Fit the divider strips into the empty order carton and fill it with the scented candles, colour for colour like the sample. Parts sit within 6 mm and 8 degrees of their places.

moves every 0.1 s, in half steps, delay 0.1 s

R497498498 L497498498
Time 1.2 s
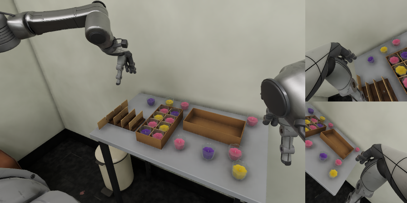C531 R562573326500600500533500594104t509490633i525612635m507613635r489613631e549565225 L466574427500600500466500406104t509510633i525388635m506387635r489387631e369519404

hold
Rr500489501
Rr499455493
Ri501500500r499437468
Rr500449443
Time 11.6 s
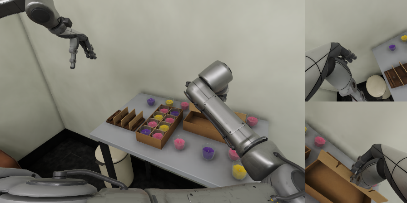C531 R555608405508599506545491589000t517543634i526558635m507556635r489546560e554584295 L423556432500600500466500406104t509510633i525388635m506387635r489387631e328513398

Rt499518493
Rt499518493
Rt499518493
Rt499518493
Rt499518493
Rt499518493
R496496499t499518493
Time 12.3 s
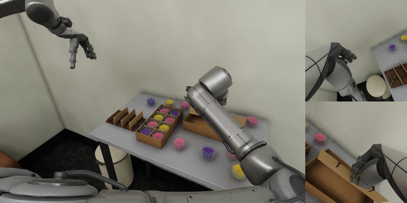C531 R556609405509599506545491589000t517543634i526558635m507556635r489546560e553585294 L423556432500600500466500406104t509510633i525388635m506387635r489387631e328513398

Rt499518493
Rt499518493
Rt499518493
Rt499518493
R498500499t499518493
R498504499t499518493
R497510500t499518493
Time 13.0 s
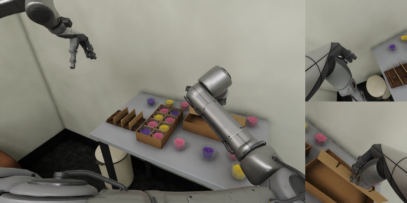C531 R555610405509599506545491589000t517543634i526558635m507556635r489546560e553585294 L423556432500600500466500406104t509510633i525388635m506387635r489387631e328513398

R497512500t498518493
R496512502t498518493
R494512501t498518493
R496516499502500501500t498518493e497506500
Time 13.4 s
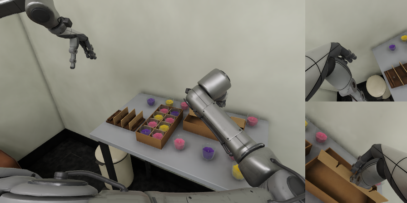C531 R555612406509599506545491589000t517543634i526558635m507556635r489546560e553587294 L423556432500600500466500406104t509510633i525388635m506387635r489387631e328513398

R500520497503500502500t498518493i498492497
R501524496505500504500t498518493
R500530497t498518493
R500532497500500503500t498518493
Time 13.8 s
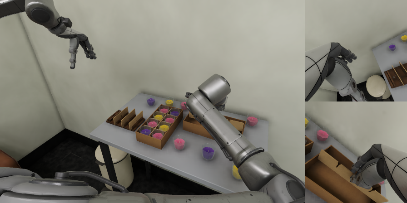C531 R555617406507599508545490588000t517543634i526558635m507556635r489546560e552590292 L423556432500600500466500406104t509510633i525388635m506387635r489387631e328513398

R498532499t498518493
R498524499t498518493
Rt498518493
Rt498518493
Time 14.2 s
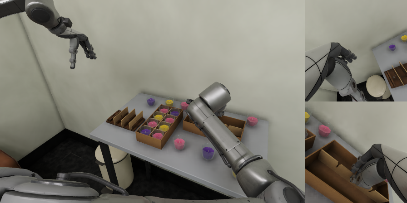C531 R555623406506600508546491589000t517543634i526558635m507556635r489546560e551592292 L423556432500600500466500406104t509510633i525388635m506387635r489387631e328513398

Rt498518493
R498498499t498518493
R498500499t499509497i499496499m500496498
R497502498t500499500i500499500m500499500
Ri500501500m500501500
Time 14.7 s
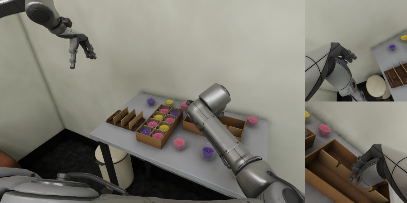C531 R555624406506600508545490589000t517543634i526558635m507557635r489546560e551592292 L423556432500600500466500406104t509510633i525388635m506387635r489387631e328513398

hold
Rt500500499i500501500m500501500
Rt500499500i500501500m500501500
Rt499495500i500505500m500506500
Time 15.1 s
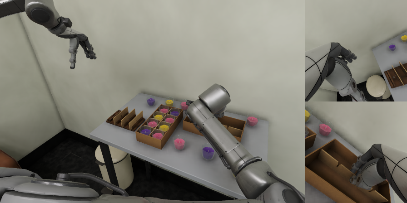C531 R555624405506600508546490589002t517541634i526560635m507558635r489546560e551592291 L423556432500600500466500406104t509510633i525388635m506387635r489387631e328513398

Rt499493500i500507500m500508500r500498505
Rt499495500i500505500r500499506
Rt500498500r500499507
Ri499500500r500499506
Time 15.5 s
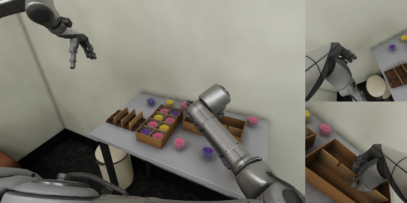C531 R555624405506600508545490589015t516535634i526566635m507566635r489545565e551592291 L423556432500600500466500406104t509510633i525388635m506387635r489387631e328513398

hold
Rr500499503
hold
hold
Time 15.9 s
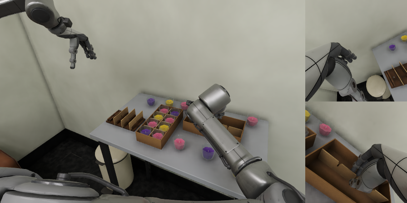C531 R555624405506600508545490589015t516535634i525566635m507566635r489543571e551592291 L423556432500600500466500406104t509510633i525388635m506387635r489387631e328513398

hold
R498498499
hold
hold
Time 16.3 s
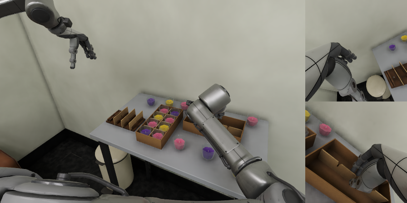C531 R555624405506600508546490589015t516535634i525566635m507566635r489543571e551592292 L423556432500600500466500406104t509510633i525388635m506387635r489387631e328513398

hold
hold
hold
hold
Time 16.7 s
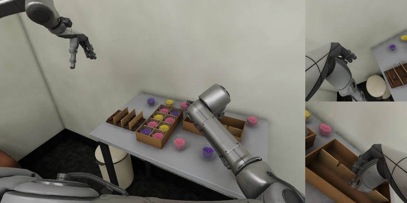C531 R555624405506600508545490589015t516535634i525566635m507566635r489543571e551592292 L423556432500600500466500406104t509510633i525388635m506387635r489387631e328513398

hold
hold
hold
R498490499t499497500i500504500m500503500
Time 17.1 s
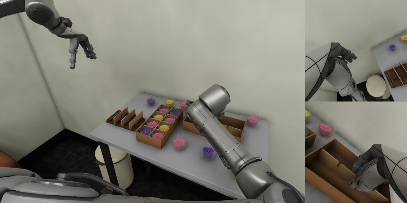C531 R555624405506600508545490589015t516535634i525566635m507566635r489543571e551592292 L423556432500600500466500406104t509510633i525388635m506387635r489387631e328513398

R498480499t499496500i500505500m500504500
R498462499m500504500
R492448501
R471446508
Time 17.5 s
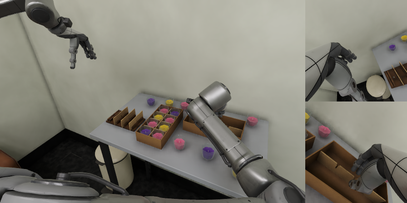C531 R555619405506600508545490589023t515531634i525571635m507570635r489543571e552590292 L423556432500600500466500406104t509510633i525388635m506387635r489387631e328513398

R448452515500498500500
R428472520500486500500
R420486524500472500500
R417496524500464500500e492496529
